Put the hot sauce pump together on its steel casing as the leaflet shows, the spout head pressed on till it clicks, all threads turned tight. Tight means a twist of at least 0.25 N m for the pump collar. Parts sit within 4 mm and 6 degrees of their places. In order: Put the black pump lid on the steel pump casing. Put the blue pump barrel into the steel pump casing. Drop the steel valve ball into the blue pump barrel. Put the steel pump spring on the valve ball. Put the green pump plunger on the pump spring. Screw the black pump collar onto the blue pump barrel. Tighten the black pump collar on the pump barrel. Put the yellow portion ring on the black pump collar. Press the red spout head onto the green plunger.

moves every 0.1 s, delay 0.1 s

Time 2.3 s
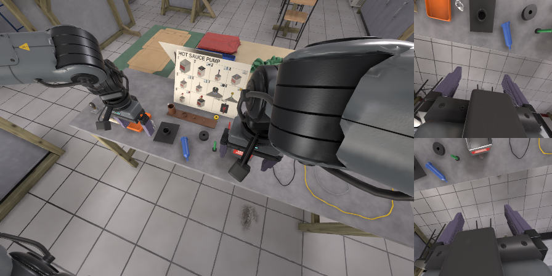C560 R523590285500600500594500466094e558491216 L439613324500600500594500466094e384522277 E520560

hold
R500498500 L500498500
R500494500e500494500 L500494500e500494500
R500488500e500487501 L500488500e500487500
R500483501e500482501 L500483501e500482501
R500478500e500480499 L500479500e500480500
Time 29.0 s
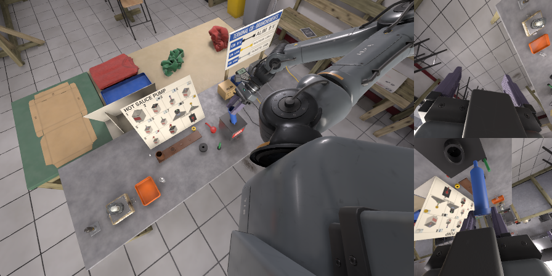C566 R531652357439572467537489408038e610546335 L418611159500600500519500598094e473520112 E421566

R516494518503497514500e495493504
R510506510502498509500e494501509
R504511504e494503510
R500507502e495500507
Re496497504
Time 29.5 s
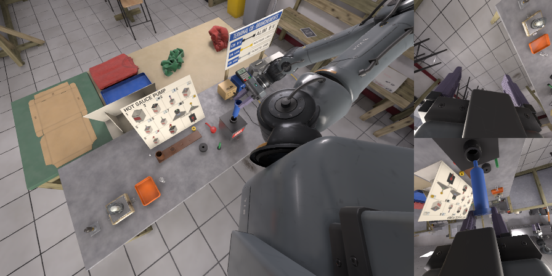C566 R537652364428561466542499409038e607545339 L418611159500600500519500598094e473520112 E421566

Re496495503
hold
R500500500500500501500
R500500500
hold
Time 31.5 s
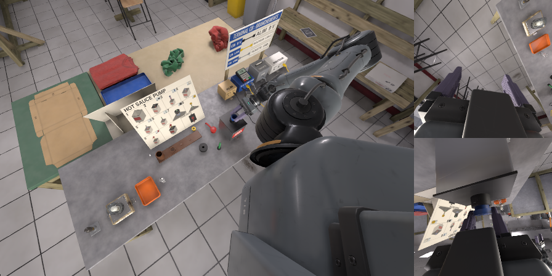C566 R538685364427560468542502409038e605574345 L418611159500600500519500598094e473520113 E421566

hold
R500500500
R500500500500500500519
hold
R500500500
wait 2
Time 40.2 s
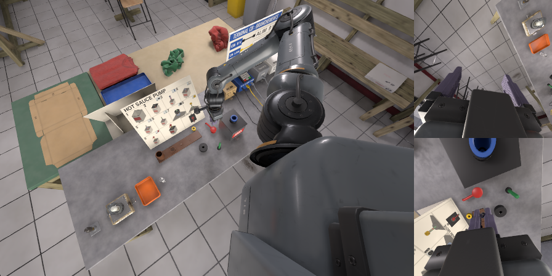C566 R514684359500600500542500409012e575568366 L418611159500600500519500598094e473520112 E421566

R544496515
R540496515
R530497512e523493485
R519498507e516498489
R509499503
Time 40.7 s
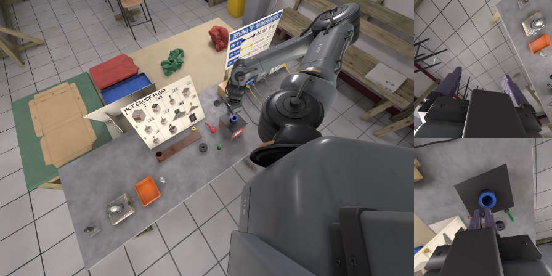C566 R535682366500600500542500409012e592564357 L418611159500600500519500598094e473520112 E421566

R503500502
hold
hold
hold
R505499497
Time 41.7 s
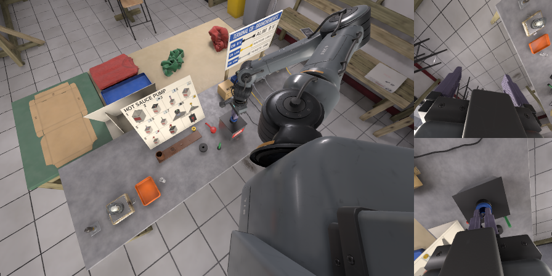C566 R540684365500600500542500409012e594563355 L418612159500600500519500598094e473520112 E421566

hold
R499501500
hold
hold
R500500500500500500512
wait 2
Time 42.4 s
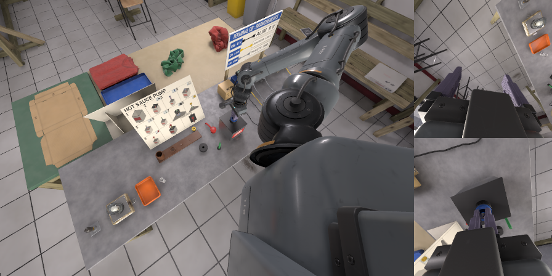C566 R540685365500600500542500409012e593564356 L418612159500600500519500598094e473520112 E421566

hold
hold
hold
R500498500
R498492498
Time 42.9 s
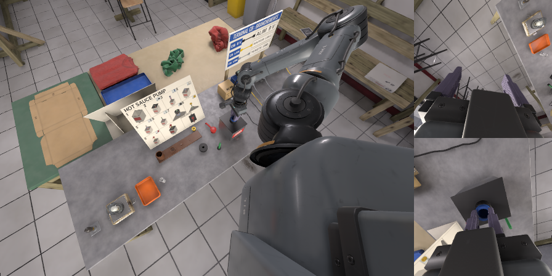C566 R540685365500600500542500409024e593564356 L418612159500600500519500598094e473520112 E421566

R494487495
R482493485500499500500e492504506
R469502475500498500503e479512516
R461507469500498500500e466513522
R459508467500498500505e456512526
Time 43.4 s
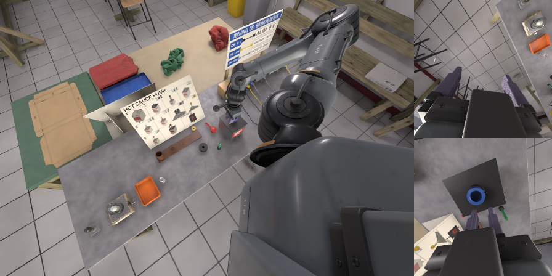C566 R528683355500600500544500410024e585566361 L418611159500600500519500598094e473520113 E421566

R459509467500498500500
R459509468500498500500
R459510467500498500500
R459510466500498500503
R459509466500498500500
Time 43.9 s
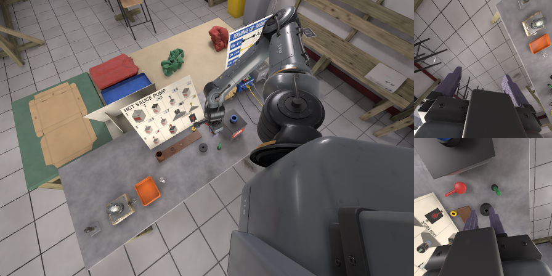C566 R505688336500600500547500412032e551573373 L418611159500600500519500598094e473520113 E421566

R459509467499498500500
R459509467499498500500
R460509467500498500503
R459509467500498500500
R459509467500498500500
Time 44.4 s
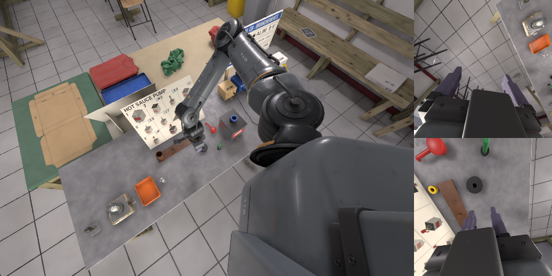C566 R482694318500600500550500414035e515580368 L418611159500600500519500598094e473520113 E421566

R459509467500498500500
R460510467500498500503
R459509467500498501500
R459509467500498501500
R459509467500498500500
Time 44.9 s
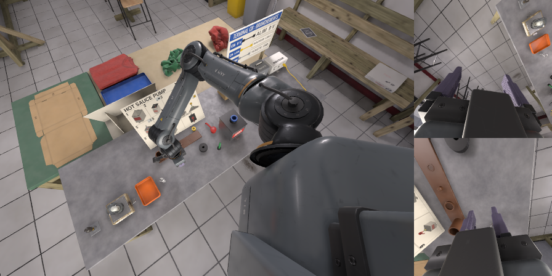C566 R459699299500600500554500416038e489588352 L418611159500600500519500598094e473520113 E421566

R459509467500498500503
R461509469500498500500
R465508472500498500500
R473506478
R482504485500499501500
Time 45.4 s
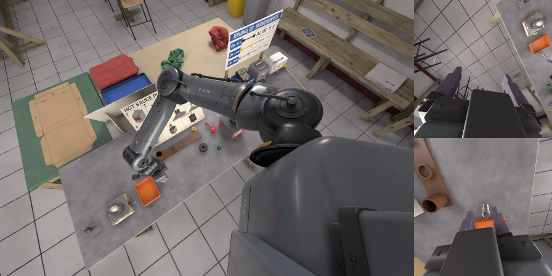C566 R439704283501600500556500417041e474593333 L418611159500600500519500598094e473520113 E421566

R491502493
hold
hold
hold
hold
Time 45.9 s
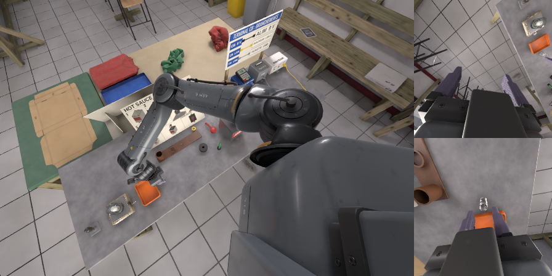C566 R436704281500600500557500418041e473593331 L418611159500600500519500598094e473520112 E421566

R500506500
R501513500
R502518500
R501520500
R500518499
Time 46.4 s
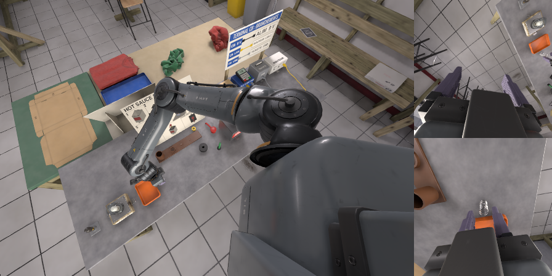C566 R437711281500600500557500418041e473598328 L418611159500600500519500598094e473520112 E421566

R500514500
R500508501
hold
hold
hold
R500500500500500500460
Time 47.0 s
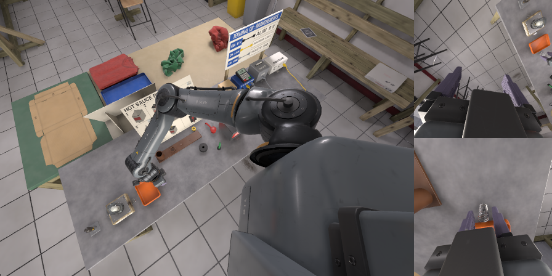C566 R437715281500600500557500418041e473600327 L418611159500600500519500598094e473520112 E421566

hold
hold
hold
hold
hold
R500498500
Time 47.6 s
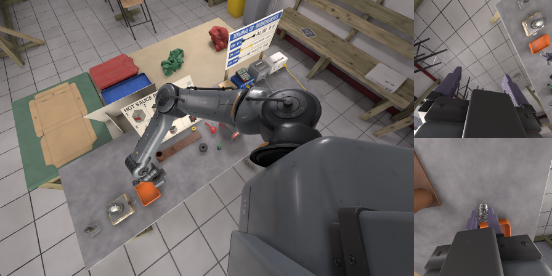C566 R437715281500600500557500418022e473600327 L418611159500600500519500598094e473520112 E421566

R501492501
R504485504
R515482513
R527481523
R535483529e521483538
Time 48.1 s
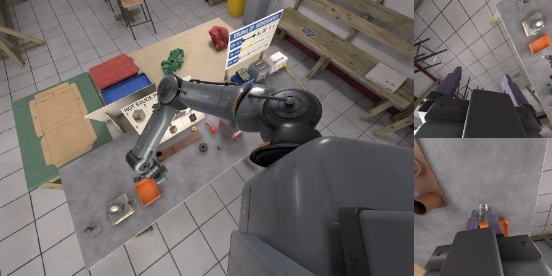C566 R444708287499600500557500418022e477595337 L418611159500600500519500598094e473520112 E421566

R538484531
R539484531
R539485531
R539485531
R538484532
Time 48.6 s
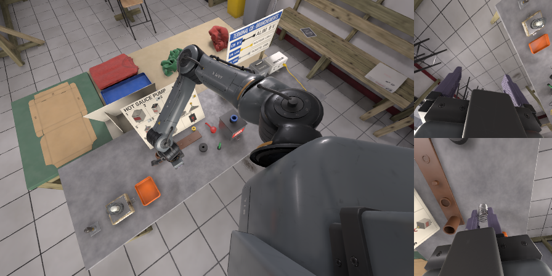C566 R465698304499600500557500418022e495586357 L418611159500600500519500598094e473520112 E421566

R538485532
R539485531
R539484531
R538485531
R538485531
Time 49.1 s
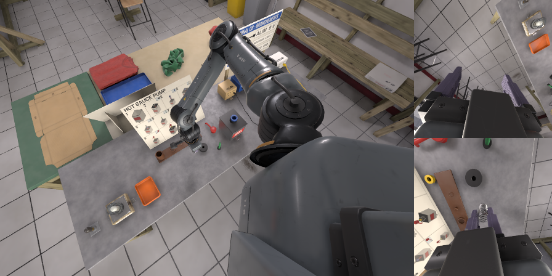C566 R487689322500600500557500418022e524578371 L418611159500600500519500598094e473520112 E421566

R538484531
R539484532
R539485532
R539485531
R538485531e568490483
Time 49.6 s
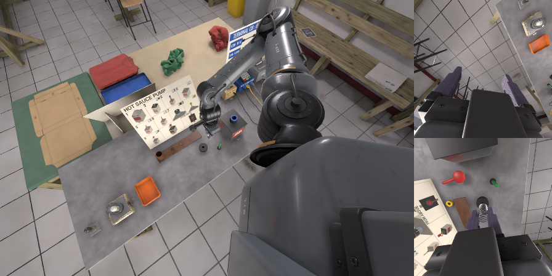C566 R508680339500600500557500418022e562570371 L418611159500600500519500598094e473520112 E421566

R539485531e565493476
R538485531
R539484532
R538485532
R537487530e536489472
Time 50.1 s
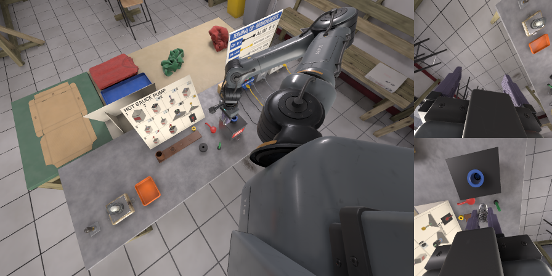C566 R530672357500600500557500418022e593564356 L418611159500600500519500598094e473520112 E421566

R533490527e528491476
R521501518e513498488
R509511508
R502509502
R500503501
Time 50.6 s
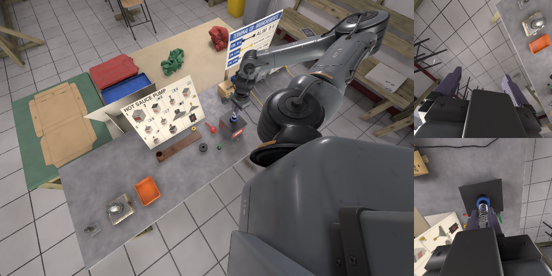C566 R540673365500600500557500418022e600563350 L418611159500600500519500598094e473520112 E421566

R500501500
hold
hold
hold
R500504499
R500508498
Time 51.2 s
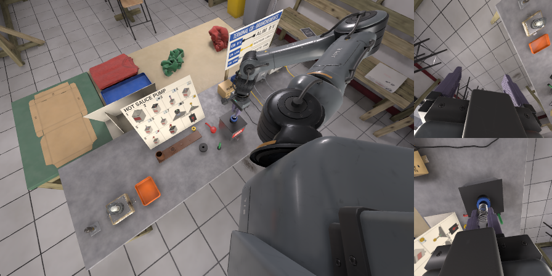C566 R540674365500600500557500418022e600563350 L418611159500600500519500598094e473520113 E421566

R500510499
R500511500
R500515500
R500518500e495508505
R500517500
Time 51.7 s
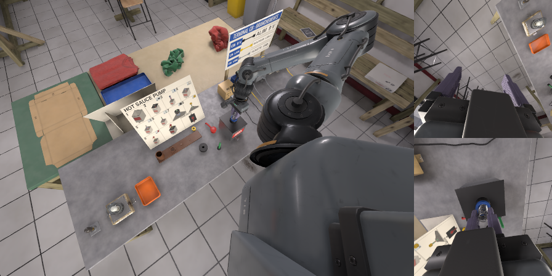C566 R540681365500600500557500418022e597566353 L418611159500600500519500598094e473520113 E421566

R500513500
R501507500
hold
hold
hold
R500500500500500500519
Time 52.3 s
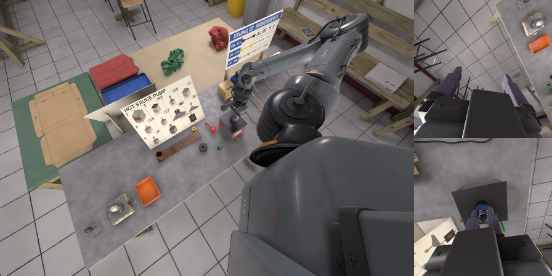C566 R540685365500600500557500418022e596567354 L418611159500600500519500598094e473520112 E421566

hold
hold
hold
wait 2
R499498500
R499493499
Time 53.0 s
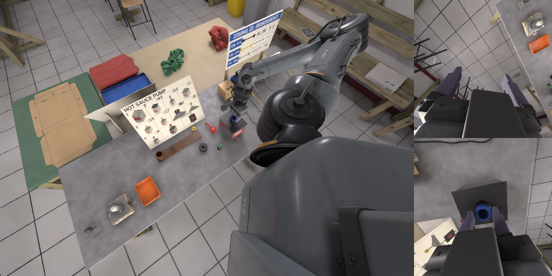C566 R540685365500600500557500418041e596567354 L418611159500600500519500598094e473520113 E421566

R497488496500500500494
R490489484
R483495472500500500490e493503506
R478503464e486509512
R476510462500500500497
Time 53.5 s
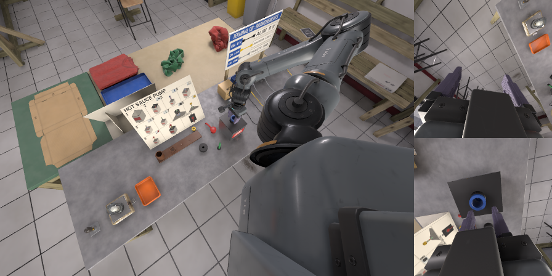C566 R535681356500600500557500418031e593567356 L418611159500600500519500598094e473520113 E421566

R476517463e457503529
R478522465e441500531
R481524468e437504527
R483523472e441510519
R487518479
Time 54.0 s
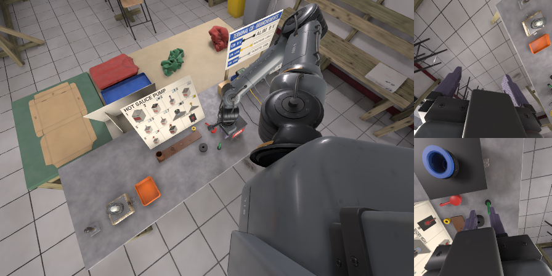C566 R523692337500600501557500418030e563570371 L418611159500600500519500598094e473520113 E421566

R492512486
R496505494
hold
R501500500
R500501500
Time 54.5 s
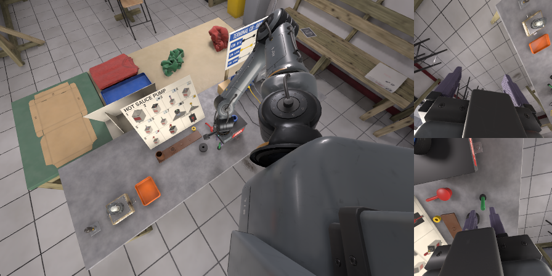C566 R519696331500600500557500418030e556573372 L418611159500600500519500598094e473520113 E421566

hold
R500500500
hold
hold
R500506501
R501512501
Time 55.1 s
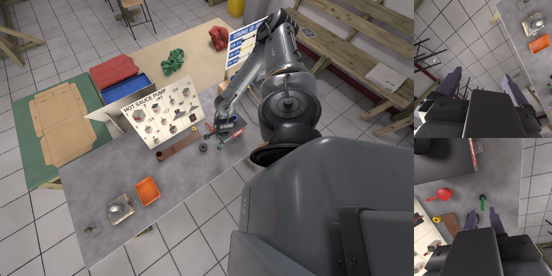C566 R519698332500600500557500418030e555573372 L418611159500600500519500598094e473520112 E421566

R501517500
R500520500
R500519500e489510500
R500514500
R501508500
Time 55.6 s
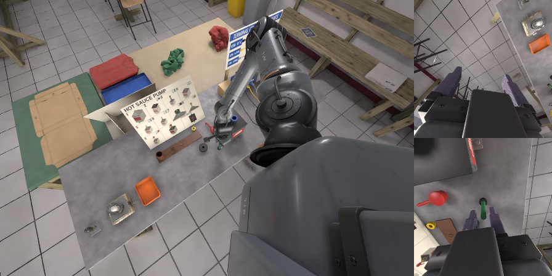C566 R520707331500600500557500418030e548579372 L418611159500600500519500598094e473520113 E421566

hold
hold
hold
R500500500500500500470
hold
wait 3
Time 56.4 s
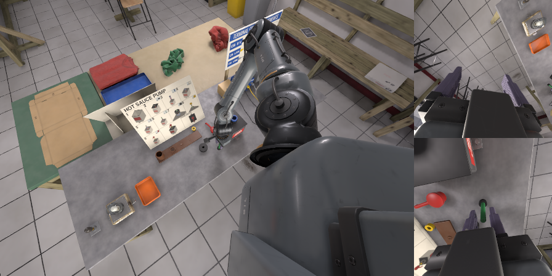C566 R520708332500600500557500418021e547579372 L418611159500600500519500598094e473520112 E421566

hold
hold
hold
R500495500
R500487500
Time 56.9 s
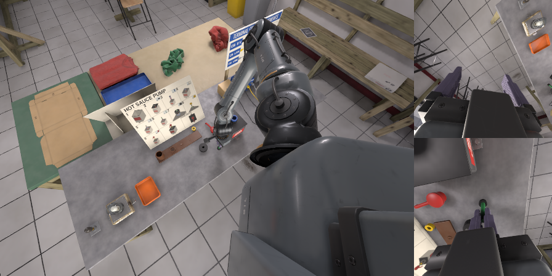C566 R520707331500600500557500418011e548579372 L418611159500600500519500598094e473520113 E421566

R501477503
R504466506
R507459511
R510457517
R514456521e552471483
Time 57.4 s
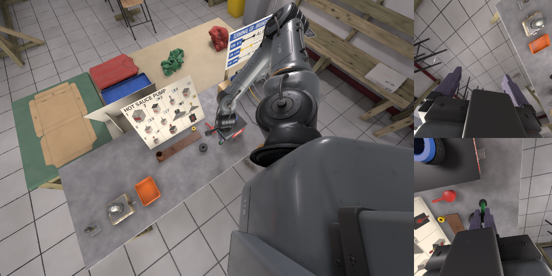C566 R522688336499600500557501418011e566566370 L418611159500600500519500598094e473520112 E421566

R515456524e552472478
R517459528e546473475
R520465533e541475473
R523474536e533480474
R523484539e526484478
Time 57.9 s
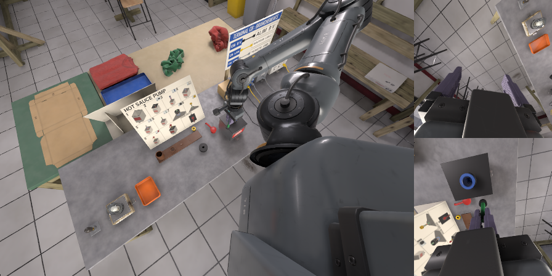C566 R533667353500600500557500418011e591551356 L418611159500600500519500598094e473520112 E421566

R520492534e516490485
R515497524
R508500515
R504501507
hold
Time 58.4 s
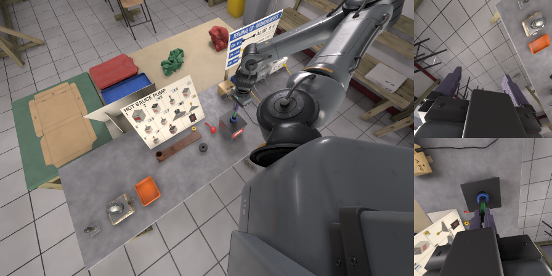C566 R540665365500600500557500418011e595548351 L418611159500600500519500598094e473520112 E421566

hold
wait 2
R501504501
R501508501
R501510500
R500511500
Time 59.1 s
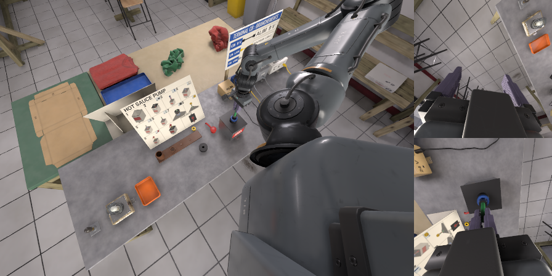C566 R540668365500600500557500418011e594549353 L418611159500600500519500598094e473520113 E421566

R500514500
R500518500
R500517499e493509507
R500513500e495509505
R500507500
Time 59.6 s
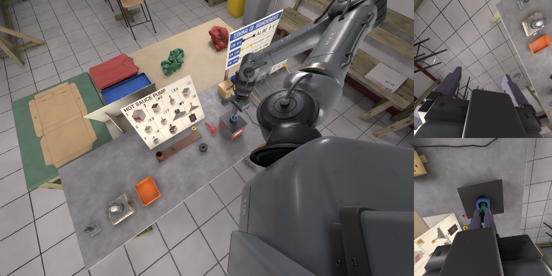C566 R540676365500600500557500418011e591553356 L418611159500600500519500598094e473520113 E421566

hold
hold
hold
R500500500500500500518
hold
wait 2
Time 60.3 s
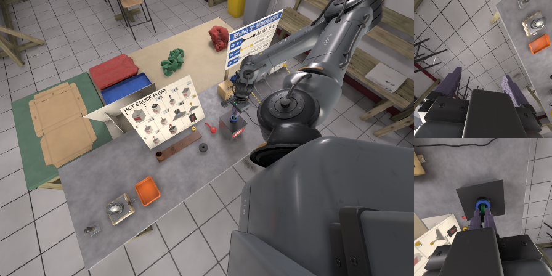C566 R540677365500600500557500418014e591553356 L418611159500600500519500598094e473520113 E421566

hold
hold
R497502498500500500503
R491507494
R482513487500500500508
